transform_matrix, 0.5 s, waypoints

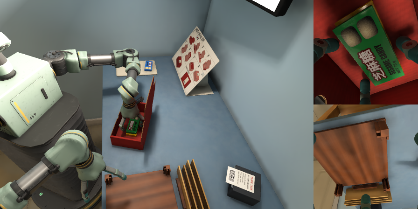R 500 -147 155, 18 8 -98, 16 98 11, 142, tips 0 -82 147, 71 41 147, -70 41 147. L 442 197 37, 0 0 -100, 98 22 0, 89, tips 0 56 147, 43 -26 147, -43 -26 147. Base. Camera 750 -346 870, -20 64 -74, 93 36 5
right matrix: -0.970 0.162 0.182 0.500 0.180 0.980 0.084 -0.147 -0.164 0.114 -0.980 0.155; gripper: 0.142; thumb: 0.000 -0.082 0.147; index: 0.071 0.041 0.147; middle: -0.070 0.041 0.147
left matrix: -0.221 0.975 0.000 0.442 0.975 0.221 -0.003 0.197 -0.003 -0.001 -1.000 0.037; gripper: 0.089; thumb: 0.000 0.056 0.147; index: 0.043 -0.026 0.147; middle: -0.043 -0.026 0.147
base: 0.000 0.000 0.000

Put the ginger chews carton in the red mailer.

right matrix: -0.970 0.162 0.182 0.500 0.180 0.980 0.084 -0.147 -0.165 0.114 -0.980 0.155; thumb: 0.000 -0.083 0.147; index: 0.070 0.040 0.147; middle: -0.070 0.040 0.147
left matrix: -0.220 0.975 0.000 0.441 0.975 0.220 -0.002 0.198 -0.002 -0.001 -1.000 0.091; gripper: 0.090; thumb: 0.000 0.053 0.147; index: 0.046 -0.026 0.146; middle: -0.045 -0.027 0.146
